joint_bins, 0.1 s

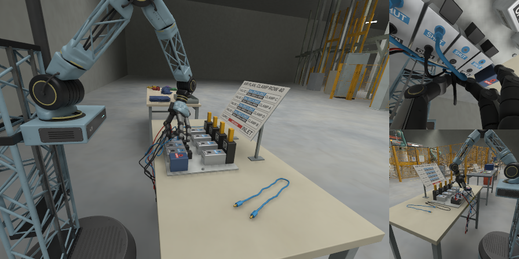R joints 18 37 39 118 -39 66 101, 520 36 980, -33 -35 -88, 60 -79 9, 6, tips 0 -16 175, 30 95 177, 0 13 177, -30 95 176. Torso joints 552. Base. Camera 417 -839 1309, 24 92 -32, 97 -23 5

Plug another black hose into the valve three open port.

128 128 128 128 128 128 128 0 128 128 128 128 128 128 128 128 128 128 128 128 128 128 128 128
